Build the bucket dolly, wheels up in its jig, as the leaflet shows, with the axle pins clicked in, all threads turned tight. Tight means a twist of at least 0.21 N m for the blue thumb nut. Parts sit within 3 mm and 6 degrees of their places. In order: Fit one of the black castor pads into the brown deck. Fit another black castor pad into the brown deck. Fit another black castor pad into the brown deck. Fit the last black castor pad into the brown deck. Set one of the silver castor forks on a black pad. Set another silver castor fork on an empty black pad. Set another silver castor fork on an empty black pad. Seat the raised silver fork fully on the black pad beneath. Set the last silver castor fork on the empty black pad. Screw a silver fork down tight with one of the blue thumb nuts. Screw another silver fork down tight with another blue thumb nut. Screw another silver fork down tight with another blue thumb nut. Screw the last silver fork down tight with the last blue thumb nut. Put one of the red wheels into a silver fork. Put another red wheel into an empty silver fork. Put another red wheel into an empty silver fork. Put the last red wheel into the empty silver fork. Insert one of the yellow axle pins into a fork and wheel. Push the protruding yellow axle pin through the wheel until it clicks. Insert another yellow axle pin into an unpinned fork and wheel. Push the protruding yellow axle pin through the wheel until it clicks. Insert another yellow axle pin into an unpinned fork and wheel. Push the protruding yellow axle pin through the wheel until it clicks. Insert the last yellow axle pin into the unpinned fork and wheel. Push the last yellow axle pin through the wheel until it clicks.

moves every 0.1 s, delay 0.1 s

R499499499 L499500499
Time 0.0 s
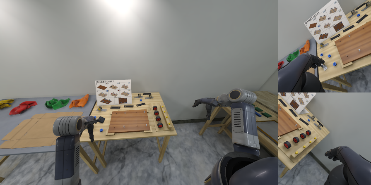C535 R601615361500600500473500596096t515488623i521606624m504606625r487607622l472604602e599611278 L431623331500600500527500404096t515512623i521394624m504394625r487393622l472396602e437632258 E484535

L499499499
R499499498 L498498499
L496497501502501500500
L494495503503502500500e492499501
L492493504503503501500e487497502
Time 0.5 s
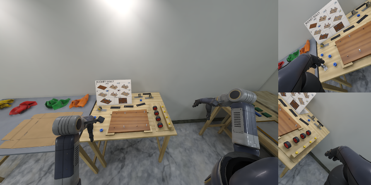C535 R601615360500600500473500596096t515488623i521606624m504606625r487607622l472604602e598611278 L430622332500600501526501404096t515512623i521394624m504394625r487393622l472396602e435632258 E484535

L489492505503503501500e485496503
L487491506504503502500e483496502
L485490506504504502500e480496501
L483489506505505502500e478494500
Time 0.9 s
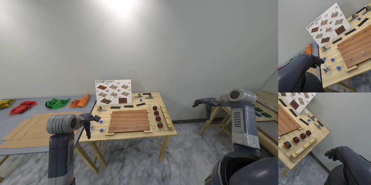C535 R601615360500600500473500596096t515488623i521606624m504606625r487607622l472604602e599611278 L425619335497600506521507403096t515512623i521394624m504394625r487393622l472396602e428630259 E484535

L480490504504505503500e475494497
L477491503504505503500e472493495
L475492501504505503500e470493492
L474493498503504503500e469492489
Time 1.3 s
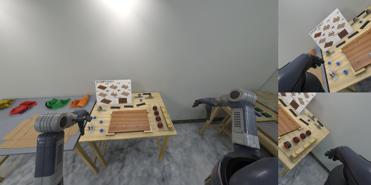C535 R601615360500600500473500596096t515488623i521606624m504606625r487607622l472604602e599611278 L416615338494599513513513402096t515512623i521394624m504394625r487393622l472396602e416627257 E484535

L473496496502504503500e469490485
L471499493501504503500e469490481
L470502489500504503500e470490477
L470505486499503502500e471489474
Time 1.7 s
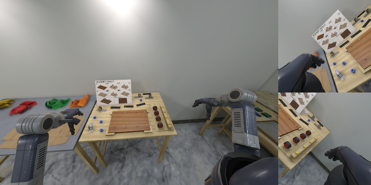C535 R601615360500600500473500596096t515488623i521606624m504606625r487607622l472604602e599611278 L404613336490598515506516401096t515512623i521394624m504394625r487393622l472396602e402623249 E484535

L470507483498502501500e473488471
L470510479497502500500e476488468
L471512477497501499500e480488466
L473514475496500498500e483489466
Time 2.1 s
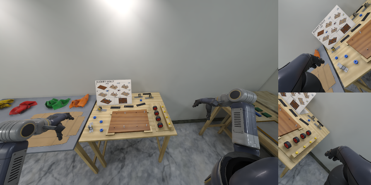C535 R601615360500600500473500596096t515488623i521606624m504606625r487607622l472604602e599611278 L391617329489599512503512401096t515512623i521394624m504394625r487393622l472396602e392618235 E484535

L475515473496499498500e486489466
L477515472496498497500e490489467
L480514473496498496500e493489469
L483513474497498496500e495490471
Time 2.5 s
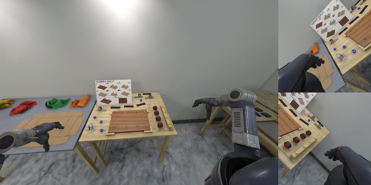C535 R601615361500600500473500596096t515488623i521606624m504606625r487607622l472604602e599611278 L381624317492600506505506400096t515512623i521394624m504394625r487393622l472396602e388613220 E484535

L485513475497498496500e497492473
L487511477497498497500e499493477
L490509481498498497500e500494481
L493507485499498498500e500495485
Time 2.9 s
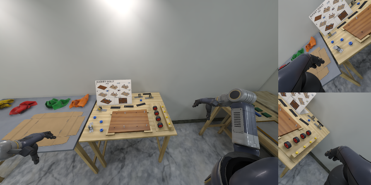C535 R601615361500600500473500596096t515488623i521606624m504606625r487607622l472604602e599611278 L375630307498600501508502400096t515512623i521394624m504394625r487393622l472396602e387610210 E484535

L496505488499498498500e500496490
L498503493e500498495
L499501497
hold
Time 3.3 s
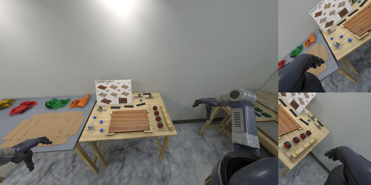C535 R601615361500600500473500596096t515488623i521606624m504606625r487607622l472604602e599611278 L373632303500600500510500401096t515512623i521394624m504394625r487393622l472396602e387609206 E484535

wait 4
L500499498
hold
hold
hold
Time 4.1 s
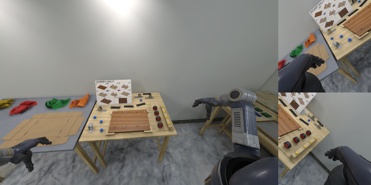C535 R601615361500600500473500596096t515488623i521606624m504606625r487607622l472604602e599611278 L373631303500600500510500401096t515512623i521394624m504394625r487393622l472396602e387609206 E484535

E507506
E527523
E551544
E563555
E553546
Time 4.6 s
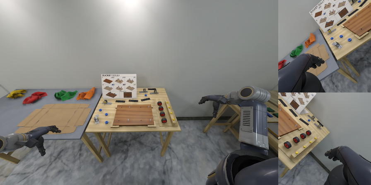C542 R617612347500600500486500599096t515488623i521606624m504606625r487607622l472604602e604609266 L384629320500600500497500400096t515512623i521394624m504394625r487393622l472396602e385607222 E492541

hold
hold
hold
hold
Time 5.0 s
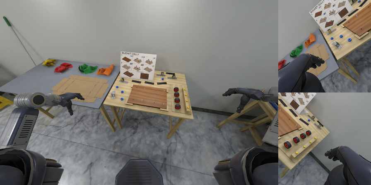C549 R633610330500600500500500600096t515488623i521606624m504606625r487607622l472604602e608607252 L398627337500600500483500401096t515512623i521394624m504394625r487393622l472396602e385605240 E500549

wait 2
L500500498
Rm500498500
Ri498500500m500481499r500489501l500498501
Ri496500500m500456485r500458494l502476507
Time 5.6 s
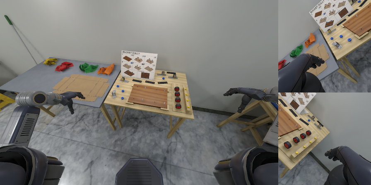C549 R633610330500600500500500600096t515488623i521606624m504604625r487606622l472604602e608607251 L398627337500600500483500402096t515512623i521394624m504394625r487393622l472396602e385605240 E500549

Ri495500500m502445462r502437467l506446496
Rm502460457r503451448l507440468
Ri498500500m502484470l505463455
Rm501496488l501490466
